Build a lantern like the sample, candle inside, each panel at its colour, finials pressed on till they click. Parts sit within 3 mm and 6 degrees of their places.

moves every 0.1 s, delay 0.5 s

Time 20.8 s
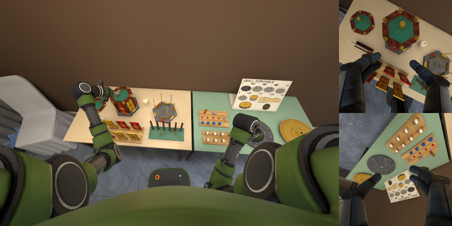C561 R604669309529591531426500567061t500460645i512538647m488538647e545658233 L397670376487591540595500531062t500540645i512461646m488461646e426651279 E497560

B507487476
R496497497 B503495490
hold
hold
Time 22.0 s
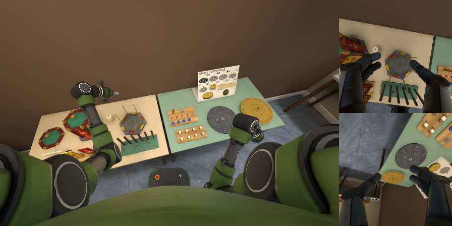C561 R605669310529590531426500567061t500460645i512538647m488538647e543658234 L397669377487591540595500531062t500540645i512461646m488461646e423651277 E497560

hold
hold
R501501499 L501500499
R501505499e500505500 L501504499e500505500
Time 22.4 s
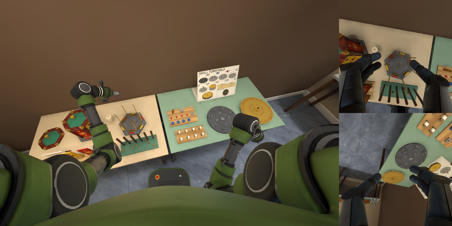C561 R604669309528591531426500567061t500460645i512538647m488538647e542658234 L397669377487591540595500531062t500540645i512461646m488461646e422651277 E497560

R500513498e500513501 L500512498e500513500
R500522498e500522500 L500522498e500521500
R500530499e499526499 L500530499e500527499
R500532499e499527498 L500532499e501528499
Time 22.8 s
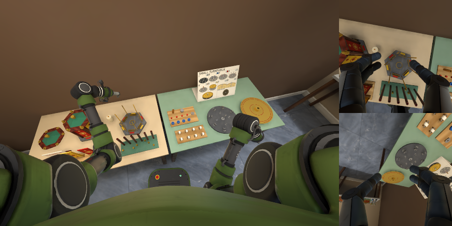C561 R604669309529591531426500567061t500460645i512538647m488538647e543658234 L397669377487591540595500531062t500540645i512461646m488461646e422651277 E497560

R500531499e500527499 L501530499e500528499
R500528499e500527500 L501527499e500527500
R501527499e500527501 L500526499e500527501
R501525499e501527502 L500524499e499526501
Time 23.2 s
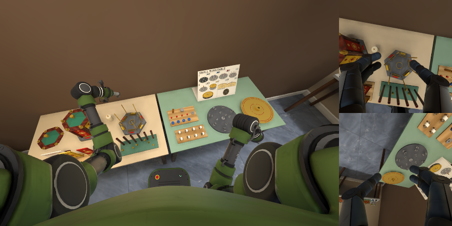C561 R604670309529591531426500567061t500460645i512538647m488538647e542659234 L397670377487591540595500531062t500540645i512461646m488461646e422653277 E497560

R501519499e502528504 L500519499e499525503
R500511499
hold
hold
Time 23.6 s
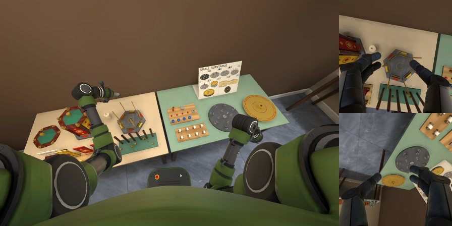C561 R604671309529591531426500567061t500460645i512538647m488538647e542659233 L397671376487591540595500531062t500540645i512461646m488461646e423653276 E497560

hold
hold
hold
L500501499
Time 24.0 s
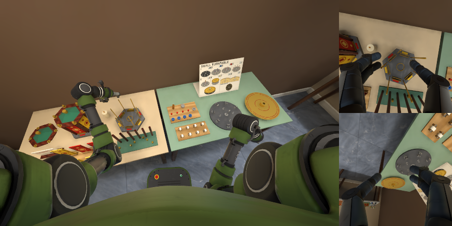C561 R604669309529591531426500567061t500460645i512538647m488538647e542658234 L397669377487591540595500531062t500540645i512461646m488461646e422652277 E497560

L496504500499497500500
L490509500498492499500
L481516500497486499500
L474523500496481498500
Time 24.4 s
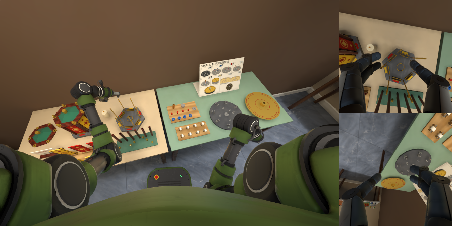C561 R604669309529591531426500567061t500460645i512538647m488538647e542658234 L397669377487591540595500531062t500540645i512461646m488461646e422651277 E497560

L469527501496478498500
L467529501496477497500
L466529501496476497500
L466530501496476497500
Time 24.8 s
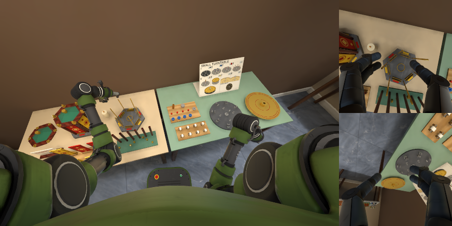C561 R604669309529591531426500567061t500460645i512538647m488538647e542658234 L394672377485592537593500537062t500540645i512461646m488461646e422651277 E497560

L466530501496476497500
L467530501496476496500
L467531501497476496500
L467532501497476496500
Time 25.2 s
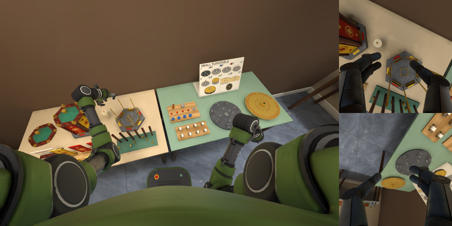C561 R604669309529591531426500567061t500460645i512538647m488538647e542658234 L383682377480594528580500559062t500540645i512461646m488461646e420651278 E497560

L467534501498476496500
L468535501498477496500
L474532501499482497500
L481527500499487498500
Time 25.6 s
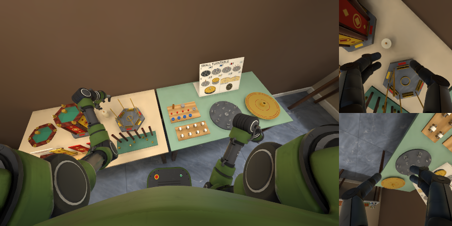C561 R604669309529591531426500567061t500460645i512538647m488538647e542658234 L372692378478596517561500579062t500540645i512461646m488461646e417649281 E497560

L490517499
L496508499500496500500
hold
L501499499
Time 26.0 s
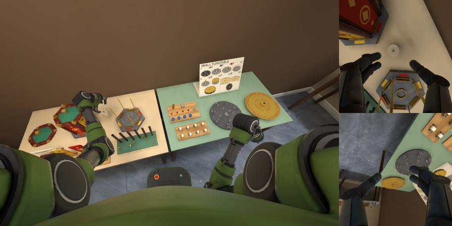C561 R605669309529591531426500567061t500460645i512538647m488538647e543658234 L361704379480598508538500592062t500540645i512461646m488461646e412645285 E497560

hold
hold
L501508500t500495500i500505500m500505500
L502518500500501499500
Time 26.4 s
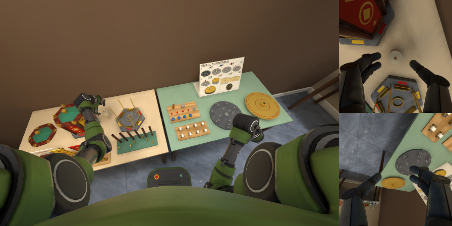C561 R605669309529591531426500567061t500460645i512538647m488538647e543658234 L359708379480598507532500595062t500540645i512461646m488461646e411644286 E497560

L503531500t500495500i500505500m500505500
L502539500t500495500i500505500m500505500
L501538500501500500500t500495500i500505500m500505500
L501530500t500495500i500505500m500505500
L501518499t500495500i500505500m500505500
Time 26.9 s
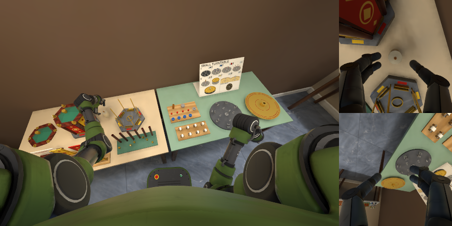C561 R604669309529591531426500567061t500460645i512538647m488538647e543658234 L359709379480598507532500595058t500538645i512463646m488463646e411644287 E497560

Lt500495500i500505500m500505500
Lt500495500i500505500m500505500
Lt500499500i500501500m500501500
Lt500493498i500505499m500505499
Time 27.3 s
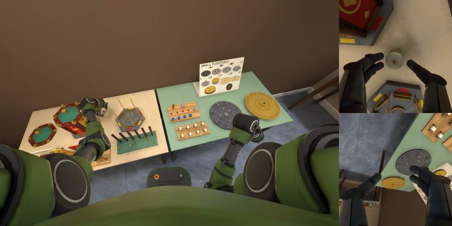C561 R605669309529591531426500567061t500460645i512538647m488538647e543658234 L359722379481598507533500594046t500532645i512469647m488469647e409641289 E497560

Lt500485495i500511497m500511497
Lt500480493i500515496m500515496
L500497499t500482494i500515496
L500490499i500516496m500516496
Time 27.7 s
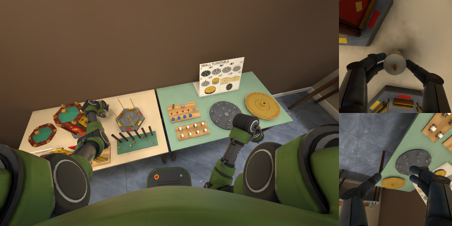C561 R604669309529591531426500567061t500460645i512538647m488538647e542658234 L359725379481598507533500595039t500528646i512473647m488472647e408641290 E497560

L501480499
L503466499
L506454500
L514446501
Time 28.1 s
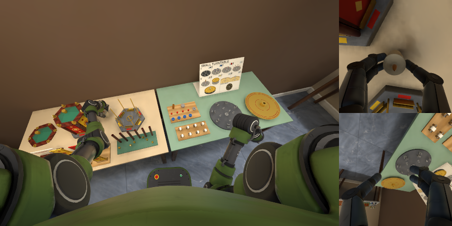C561 R605669309529591531426500567061t500460645i512538647m488538647e543658234 L359725379481598507533500595036t500526644i512473646m488473646e409641290 E497560

L521442501
L529442502
L533442502499499500500
L538444502
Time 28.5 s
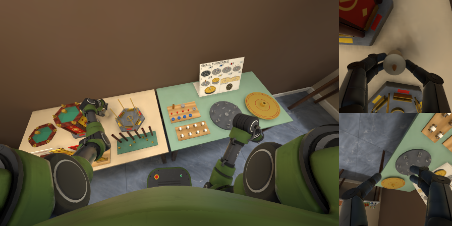C561 R605669309529591531426500567061t500460645i512538647m488538647e543658234 L360716379481598507533499594036t500526644i512473646m488473646e411644287 E497560

L541446501
L546452498500499500500
L550459493
L554471486
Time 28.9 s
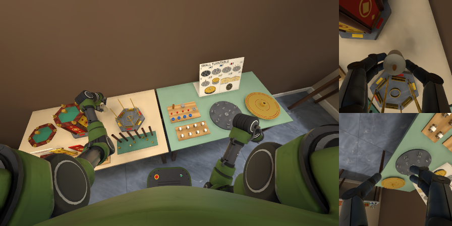C561 R604669309529591531426500567061t500460645i512538647m488538647e543658234 L368698380481598507533499595036t500526644i512473646m488473646e416647284 E497560

L557483478
L556497473
L552506470500499500500
L541510473
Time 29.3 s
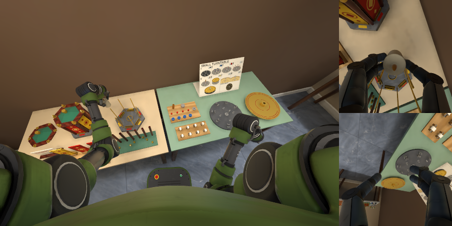C561 R604669309529591531426500567061t500460645i512538647m488538647e543658234 L382681380480598507532499595036t500526644i512473646m488473646e421649282 E497560

L530510479
L517506488
L508503494499500499500
hold
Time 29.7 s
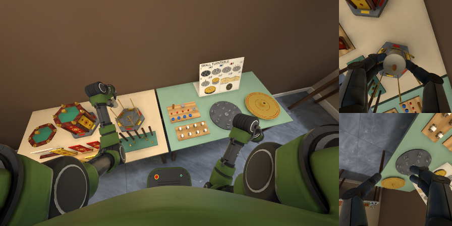C561 R604669309529591531426500567061t500460645i512538647m488538647e542658234 L402679371480598507531499595036t500526644i512473646m488473646e429654274 E497560

hold
hold
hold
R500497498 L500497499
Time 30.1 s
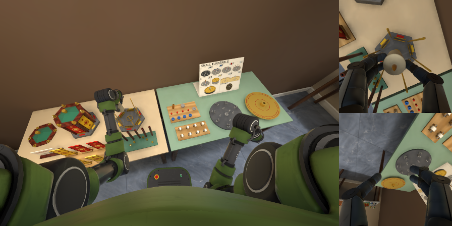C561 R604670309529591531426500567061t500460645i512538647m488538647e542658234 L408681367480598507531499595036t500526644i512473646m488473646e433656267 E497560

R500491499e500493501 L500491499e500492500
R500482499e500483501 L500482499e500483500
R500473499e501475502 L500473499e500475500
R501467499e502473503 L500466499e500472502
R501467498e502473503 L500467498e500472502
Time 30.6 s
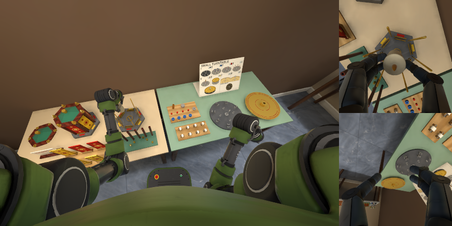C561 R604669309528591531426500567061t500460645i512538647m488538647e542658234 L408681367481598506531500595036t500526644i512473646m488473646e433656268 E497560

R501470499e501473502 L500469499e500472502
R500473499e500473500 L500472499e500472500
R500473499e500472500 L500472499e500472500
R500477499e499472498 L500476499e501473499
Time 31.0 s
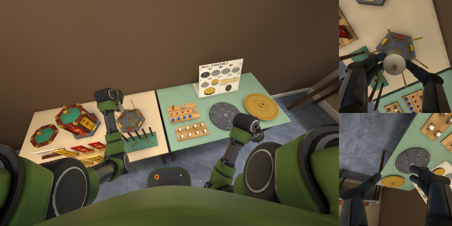C561 R604668309529591531426500567061t500460645i512538647m488538647e543658234 L408680367481598506531500595036t500526644i512473646m488473646e433656268 E497560

R500484498e499478497 L500484499e501479498
hold
hold
R500499499
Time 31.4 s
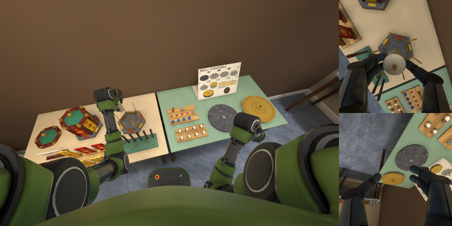C561 R605668309529591531426500567061t500460645i512538647m488538647e543659235 L408679367481598506531500595036t500526644i512473646m488473646e433657268 E497560

hold
hold
hold
L504508500
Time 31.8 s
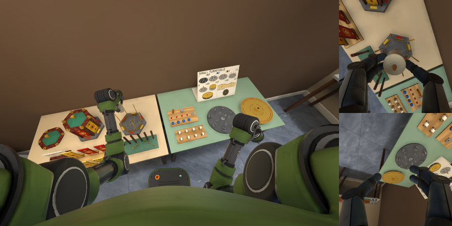C561 R604669309528591531426500567061t500460645i512538647m488538647e542658234 L408681367481598506531500595036t500526644i512473646m488473646e433656268 E497560

L508521502500501500500
L511540504500502500500
L511554505
L508562503
L505564501
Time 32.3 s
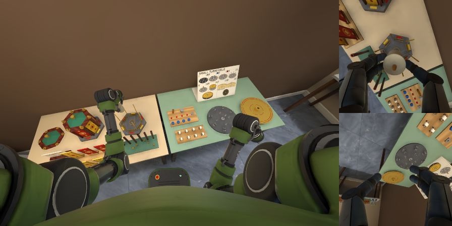C561 R604669309529591531426500567061t500460645i512538647m488538647e542658234 L408681367481598506531500595036t500526644i512473646m488473646e433656267 E497560

L502562499
L501561499
L500559499
L500557499
